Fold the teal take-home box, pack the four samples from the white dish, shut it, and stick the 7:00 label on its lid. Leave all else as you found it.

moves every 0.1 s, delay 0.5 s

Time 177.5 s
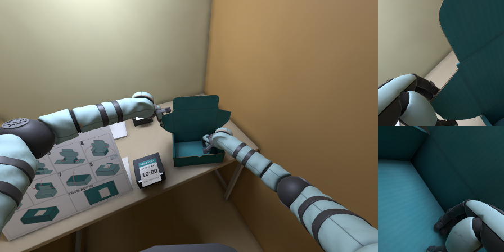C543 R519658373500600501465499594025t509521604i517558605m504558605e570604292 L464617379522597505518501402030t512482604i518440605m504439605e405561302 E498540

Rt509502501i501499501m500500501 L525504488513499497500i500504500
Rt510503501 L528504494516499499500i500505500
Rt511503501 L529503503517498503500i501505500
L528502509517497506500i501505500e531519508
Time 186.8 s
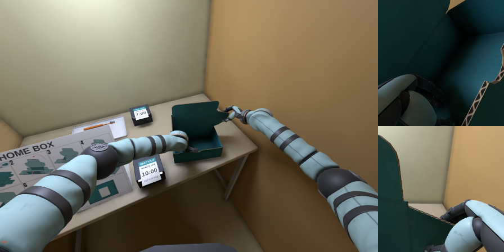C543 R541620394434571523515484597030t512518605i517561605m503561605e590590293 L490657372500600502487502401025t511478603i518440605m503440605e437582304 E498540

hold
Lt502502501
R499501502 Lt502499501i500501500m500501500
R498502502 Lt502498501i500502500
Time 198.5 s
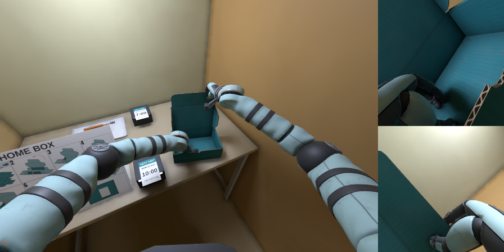C543 R518592399486585551478447582000t513533604i516544604m501543604e579580305 L491658372500600502487502401025t511479603i518442605m503441605e438582304 E498540

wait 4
Rt503530483i500484492m503491494
R501499498503501501500
R502500491506502502500
R502502486508502502500e510518488
R502504485509503502500e509521486
R502506486512503503500
R501510490515504503500
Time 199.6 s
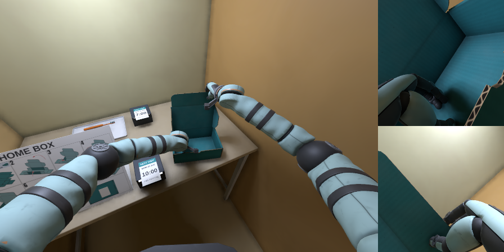C543 R518592398486584553479446581000t513532604i518544604m501542604e579581304 L491658372500600502487502401025t511479603i518442605m503441605e438582304 E498540

R500513497518505503500t502529484m503489493
R499517506519504503500
R498520512518503503500 Li500501500
R498523514515502502500t502526486m502487492e476524487
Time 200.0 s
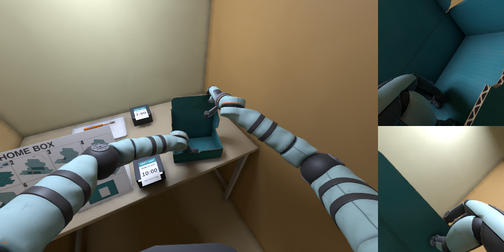C543 R519593392485575564484434573000t512533603i518544604m501543604e583590298 L491657372500600502487502401025t511479603i518441605m503441605e438582304 E498540

R498524514513501502500t502524487i498481490m501485491e477518490
R498524514512500502500t502522488m502483490
R499524514510500501500
R499524512509500501500
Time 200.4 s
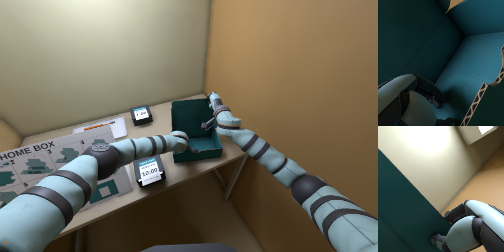C543 R519595393486554583492416553000t512537602i519546605m503546605e576604291 L491657373500600502487502401025t511478603i518440605m503440605e438583304 E498540

R499519509507500501500
R499511506503500501500t503526486i500483492m501485492
hold
hold
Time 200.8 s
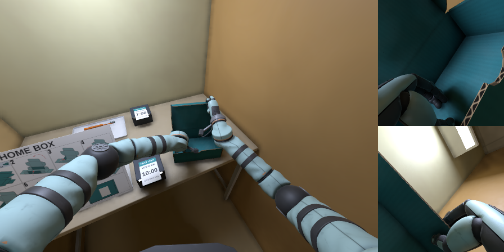C543 R518602397486536592495407536000t512536603i517545604m503545604e567609288 L491657372500600502487502401025t511478603i518441605m503440605e438583304 E498540

hold
R500502502497500499500t501514494i500492496m500493496
R500499501495500499500t500501500i499500500m499500500
R500497499493500499500t500499500i500501500m500501500
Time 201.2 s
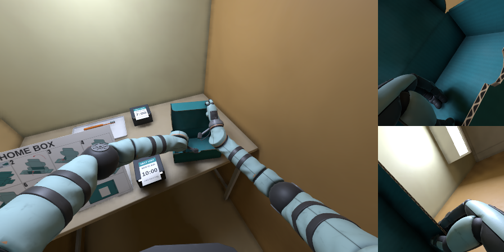C543 R518605399485528595496404528000t512534603i517544604m504545604e565607290 L491657372500600502487502401025t511478603i518441605m503440605e438582304 E498540

R501496496492500499500t500499500i500502500m500502500
R502494492490500499500t500498500i500502500m500502500
R502491489489500498500t500497500i500502500m500502500
R503483482487500498500t500491500i500509500m500509500
R504478475484500498500t501485500i500515500m500515500
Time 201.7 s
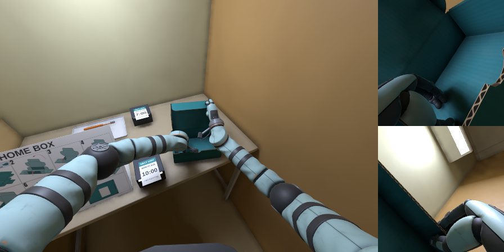C543 R518604398486532594495405532000t512533604i517545604m504546604e566609288 L491657372500600502487502401025t511478603i518441605m503440605e438582304 E498540

R505480469481498497500t501482501i501518501m499517501 L498501499
R507484464481496497500i501512501 L498480498
R509490459482495496500t500492500e532488494 L499458494e477475508
R512497454484494496500e532489489 L500446483502500499500t501503501i500498501m500499500e472469508
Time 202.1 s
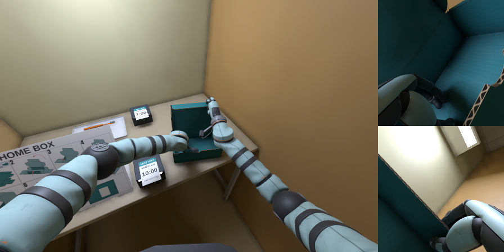C543 R519600392487546588494411545005t512531604i517549605m504549605e571611285 L491657372500600502487502401025t511478603i518441605m503441605e438582304 E498540

R513505455486494497500e530492486 L499447475502498500500e474472505
R508505473491496498500e517495491 L498468481501497500500e486484503
R503502492e504498498
Re500499501 L499499501t500501500
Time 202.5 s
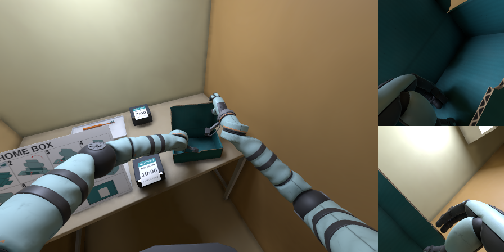C544 R522593375486568572488427567040t513513605i518567606m504566606e585605281 L490651370500600501487501401025t512479604i518442605m503440605e431577303 E498540

L499500501
hold
hold
R503502483496498499500 L496480488500496500500
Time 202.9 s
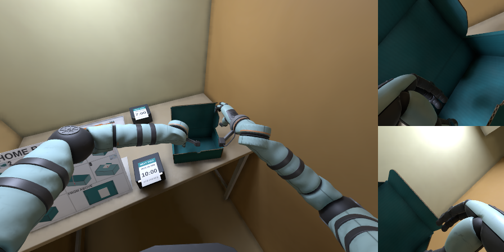C543 R526594362485579559480439577043t512511604i518567606m503567606e593604279 L490635364500600504490504401029t513481605i518440606m503440605e424569306 E498540

R507509469492496497500 L493463479500492499500
R511517465489495496500 L490456469498485499500
R512524464487494495500 L488458463496480500500e491470502
R513527464486494495500 L491474475497486501500
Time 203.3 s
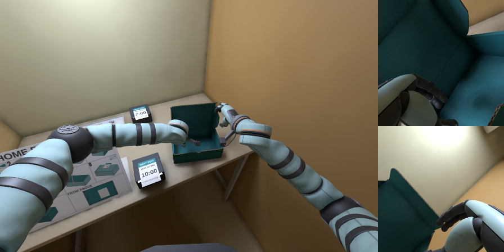C544 R527595361485580558480440577043t512511604i518567606m503567606e593604277 L490635363500600504490504401029t513482605i518440606m503439605e424569305 E498540

R513527465486494495500 L496491491
R513527466486494495500
R512525468487494496500
R507515479492496497500
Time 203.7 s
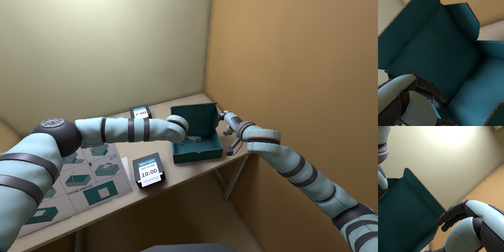C544 R530601349486587547473451583043t512511604i518567606m503567606e602602270 L487620354501600502507502400030t513482605i518440606m503439605e418559306 E498540

R501504492
R499500498
R499499499499500500500
hold
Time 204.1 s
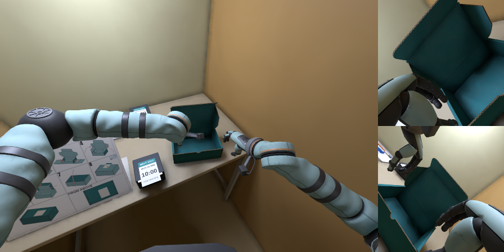C544 R536614333489596527462471588043t512511604i518567606m503567606e611598261 L485616350500600500515500401030t513482605i518440606m503439605e418557306 E498540

hold
hold
hold
R499498498
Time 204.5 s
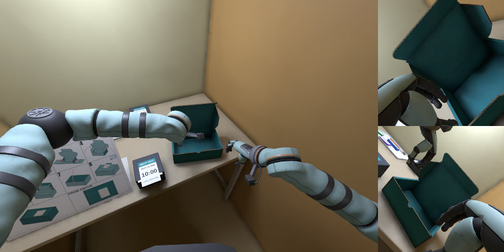C544 R537616330490597522459476588043t512511604i518567606m503567606e612597260 L485616350500600500515500401030t513482605i518440606m503439605e418557306 E498540

R499497497 L498498498
R499498496
R499498497
hold
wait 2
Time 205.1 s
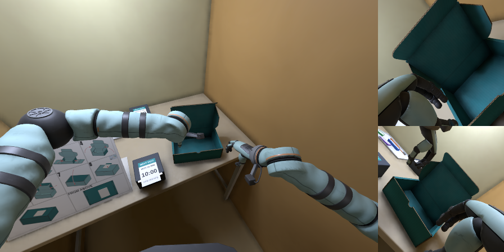C544 R537616330490597522459476588043t512511604i518567606m503567606e612597260 L485616349500600500515500401030t513482605i518440606m503439605e418557306 E498540

B500502496
B500506487
B501511474
B502517461
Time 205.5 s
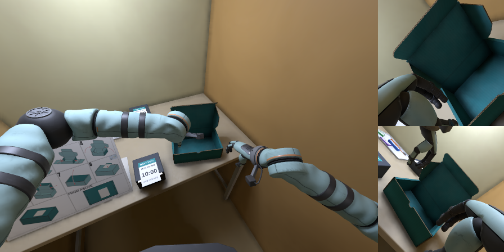C544 R537616329490597522459476588043t512511604i518567606m503567606e612597260 L485616349500600500515500401030t513482605i518440606m503439605e418557306 E498540

B503522451
B504525442
B504528434
B504531429
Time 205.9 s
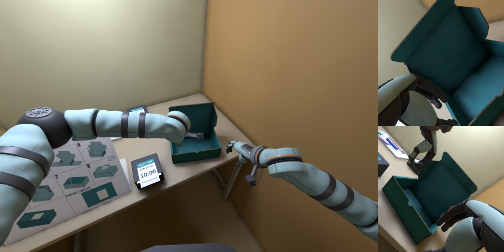C544 R537616329490597522459476588043t512511604i518567606m503567606e611597260 L485616349500600500515500401030t513482605i518440606m503439605e417557306 E498540

R500499499 B505532426
B505532426
B504531428
B504529433
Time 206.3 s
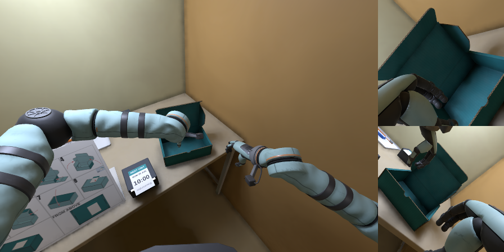C543 R537616329490597522459476588043t512511604i518567606m503567606e612597260 L485616349500600500515500401030t513482605i518440606m503439605e417557306 E498540

B504526440
B503522449
B502517460
B501512472
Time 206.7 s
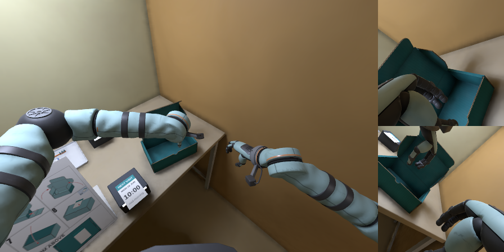C543 R537616329490597522459476588043t512511604i518567606m503567606e612597260 L485616349500600500515500401030t513482605i518440606m503439605e418557306 E498540

B501507484
hold
hold
hold
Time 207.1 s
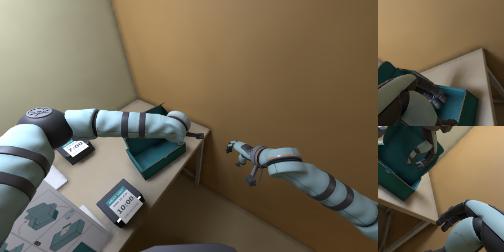C544 R538616329490597522459476588043t512511604i518567606m503567606e613597260 L485616349500600500515500401030t513482605i518440606m503439605e419557306 E498540

hold
hold
hold
L476502486500496501500t500504500i500496500m500496500
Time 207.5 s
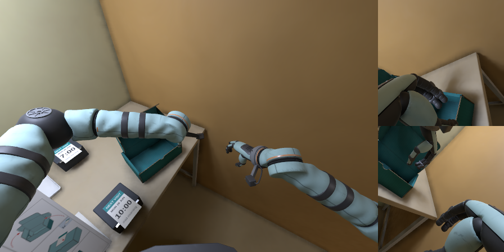C544 R537616329490597522459476588043t512511604i518567606m503567606e612597260 L485616349500600500515500401030t513482605i518440606m503439605e418557306 E498540

L453505474499492502500t500510500i500490500m500490500
L445505470498490502500t500511500i500489500m500489500
L444506470498490502500
L445506470498490502500
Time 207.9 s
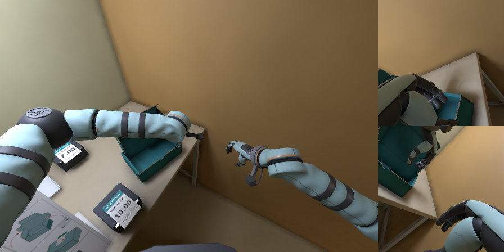C544 R537616329490597522459476588043t512511604i518567606m503567606e612597260 L485616349500600500515500401030t513482605i518440606m503439605e418557306 E498540

L445506470498490502500
L445506471498489503500
L444506474498488503500
L441505484497485503500
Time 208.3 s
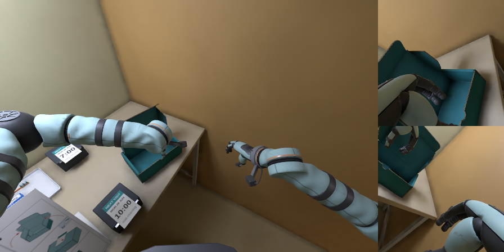C544 R537616329490597522459476588043t512511604i518567606m503567606e612597260 L463619338498600498528499404050t513492605i518429606m503429605e401555300 E498540

L439504494496482504500
L439503503496479505500
L439502509497478505500e488490484
L440501512497478506500
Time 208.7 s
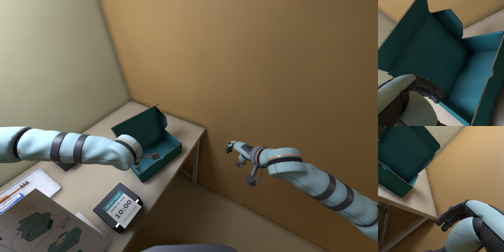C544 R537616329490597522459476588043t512511604i518567606m503567606e612597260 L439622326495600496543498410053t513493605i518428606m503428605e384553287 E498540

L440500512497478506500
L439502506497480505500
L439504499498484504500
L441505489499490502500
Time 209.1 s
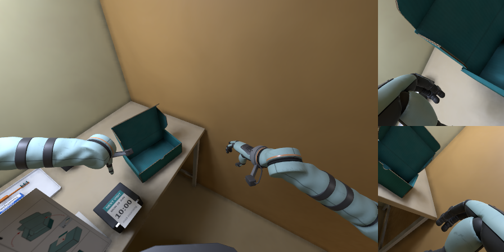C543 R537616329490597522459476588043t512511604i518567606m503567606e612597261 L412624326492599488568497427053t513493605i518428606m503428605e375549277 E498540

L443507480500496501500
L444508475
L445508474500500501500
L446508474
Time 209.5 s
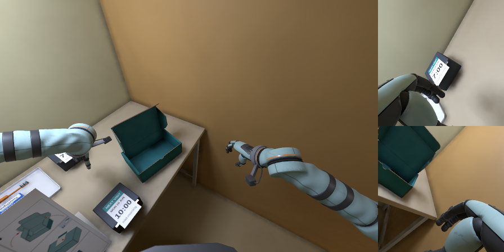C544 R537616329490597522459476588043t512511604i518567606m503567606e612597260 L386626328490598481587499451053t513493605i518428606m503428605e371547271 E498540

L446508474
L446508474
L446508474
L447508474
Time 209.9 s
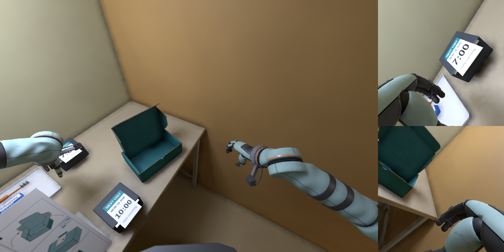C543 R538616329490597522459476588043t512511604i518567606m503567606e613597261 L361630319490597480589499454053t513493605i518428606m503428605e365545258 E498540

L450511475e499501495
L461521481
L475528488
L489520493
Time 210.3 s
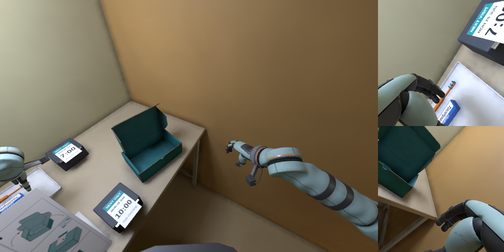C544 R538616329490597522459476588043t512511604i518567606m503567606e613597261 L336635308490597479589499454053t513493605i518428606m503428605e363544248 E498540

hold
hold
hold
hold
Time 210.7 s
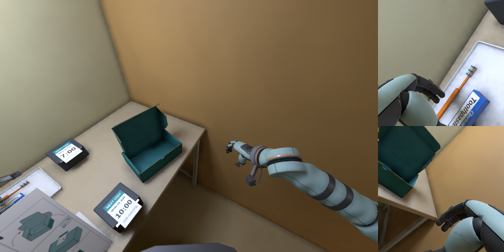C543 R538616329490597522459476588043t512511604i518567606m503567606e613597261 L318644300490597479589499454053t513493605i518428606m503428605e363548249 E498540

hold
L501499501
L502498501
hold
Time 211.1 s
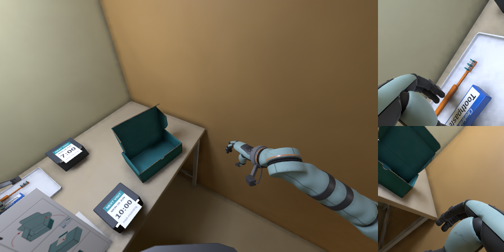C543 R538616329490597522459476588043t512511604i518567606m503567606e613597261 L317646299490597480589500454053t513493605i518428606m503428605e363549249 E498540

hold
hold
L501509499500499500500t500495500i500504500m500505500
L501519500
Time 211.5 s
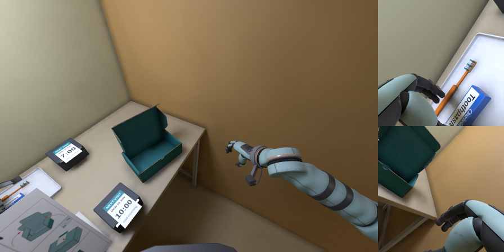C543 R538616329490597522459476588043t512511604i518567606m503567606e613597261 L318646299490597480589499454053t513493605i518428606m503428605e363550249 E498540

L501522500501499500500t500495500m500505500
L500520500t500496500i500504500m500505500
L500511499500499501500t500496500i500505500m500505500
Lt500496500i500505500m500505500
L502498499t500496500i500506500m500505500
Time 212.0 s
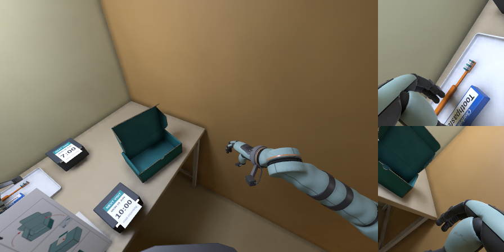C543 R538616329490597522459476588043t512511604i518567606m503567606e612597261 L318649299490597479589499455049t513491605i518430606m503430605e363553251 E498540

Lt500496500i500506500m500505500
Lt500496500i500507500m500505500
Lt500495500i500507500m500505500
Lt499500500i500507500m500503500
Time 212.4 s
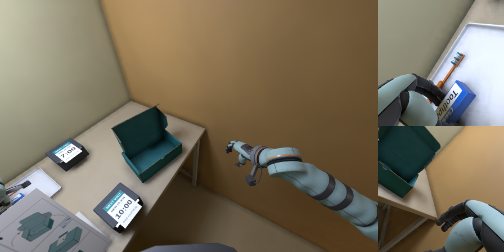C543 R538616329490597522459476588043t512511604i518567606m503567606e613597260 L318656300490597480590500456038t513486605i518435606m503436605e364558253 E498540

Lt500496499i500503499m500501499
Lt500491498i499504498m500502499
L501497499t501486497i499506498m500502499
L500489499m500503499
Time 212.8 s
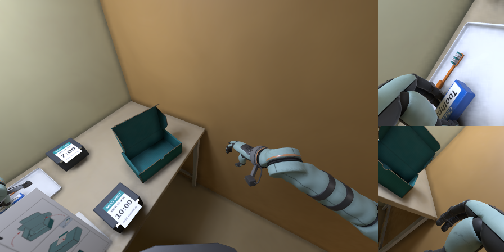C543 R538616329490597522459476588043t512511604i518567606m503567606e613597261 L318656300490597480590500456028t513483605i518442606m503442606e364558253 E498540

L501480499i500508498m500504499
L501475499
L501476499
L501485499
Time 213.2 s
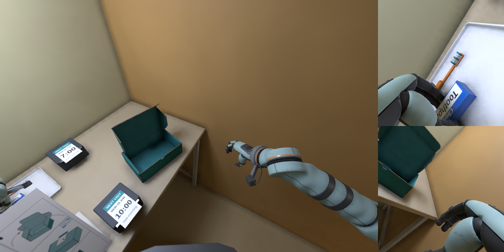C543 R538616329490597522459476588043t512511604i518567606m503567606e613597261 L318656300490597480590500456026t513482605i518444606m503443605e364557253 E498540

hold
hold
hold
L516482506
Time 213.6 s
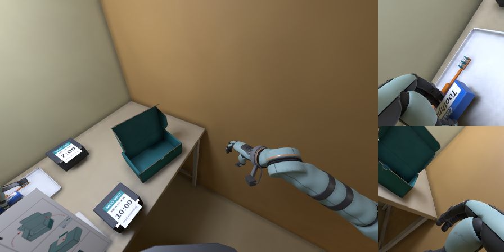C543 R538616329490597522459476588043t512511604i518567606m503567606e613597261 L318649300490597480590500456025t513481604i518444606m503443605e363551250 E498540

L532467513
L543466517
L550472520
L553476522
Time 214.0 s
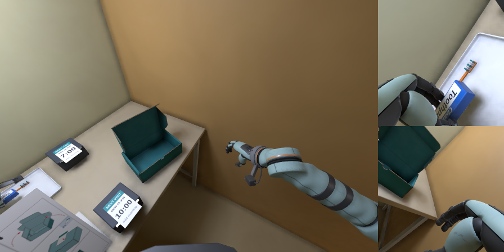C543 R538616329490597522459476588043t512511604i518567606m503567606e613597261 L318647300490597480590500456025t513481604i518444606m503443605e363550249 E498540

L553477523e504495514
L553477522500500499500e505497518
L554477520500501499500e505497517
L556479515500505500500
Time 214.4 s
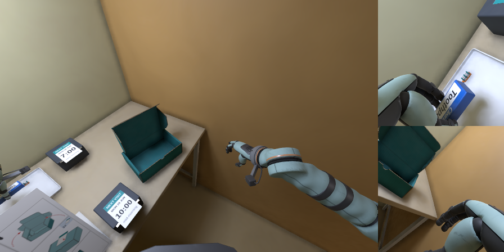C543 R538616329490597522459476588043t512511604i518567606m503567606e613597261 L332635306490597480590501456025t513481604i518444606m503443605e363543248 E498540

L557481508499510500500
L559483500499515499500
L560486495500518499500
L560487493500519500500
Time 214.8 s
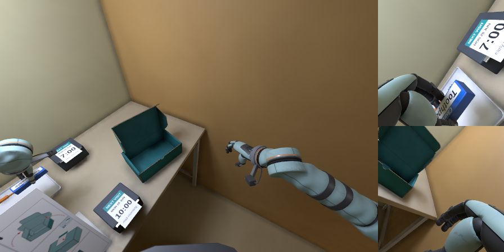C543 R538616329490597522459476588043t512511604i518567606m503567606e613597260 L355626316490598480590500456025t513481604i518444606m503443605e365542254 E498540

L560488494500520500500
L560492499500518499500e512503527
L560498504499514499500e519507539
L559505512499510499500e525513546
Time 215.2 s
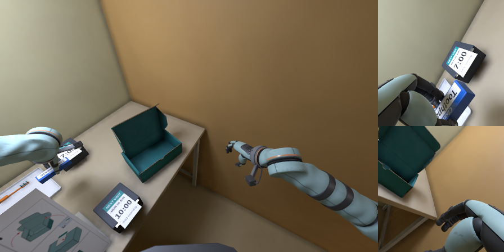C543 R537616329490597522459476588043t512511604i518567606m503567606e612597260 L380618319486597482580500440025t513481604i518444606m503443605e366541258 E498540

L556511518500507499500e534516549
L555514520500506500500
L554513521500505500500
L553513521500505499500
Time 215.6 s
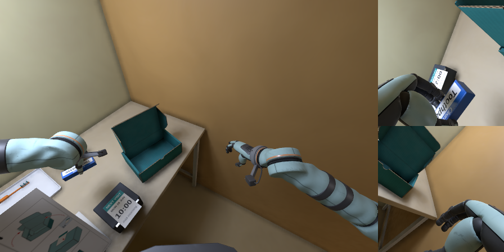C543 R538616329490597522459476588043t512511604i518567606m503567606e612597261 L406615318482597487561500421025t513481604i518444606m503443605e372543271 E498540

L553513520501505499500
L554514520501505499500
L553514522501505499500
L548512527501505499500
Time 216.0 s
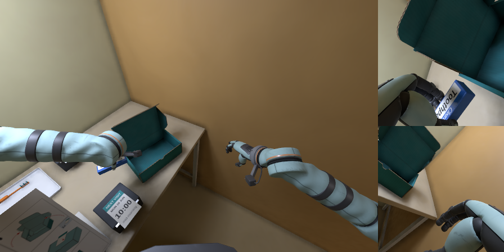C544 R537616329490597522459476588043t512511604i518567606m503567606e612597260 L431620326480597488552500414025t513481604i518444606m503443605e388550291 E498540

L539509532501505499500
L514501538
L490496542501502499500
L482505535
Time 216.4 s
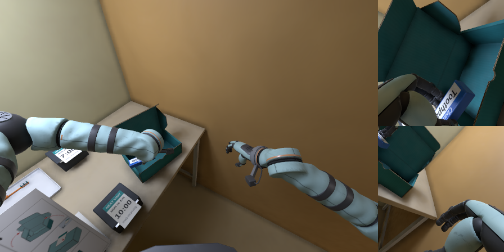C543 R537616329490597522459476588043t512511604i518567606m503567606e612597260 L455627336479597489545500411025t513481604i518444606m503443605e409558304 E498540

L484518522
L490527511
L495534503
L497537500
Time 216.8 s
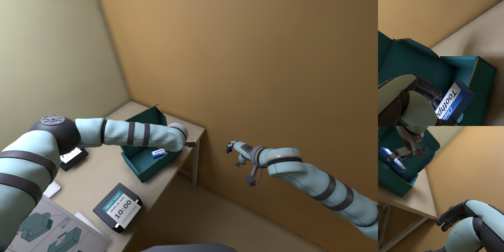C544 R537616329490597522459476588043t512511604i518567606m503567606e611597260 L467629351479597490541500409025t513481604i518444606m503443605e419562306 E498540

L498536499
L498530499
L498521499
L498510498
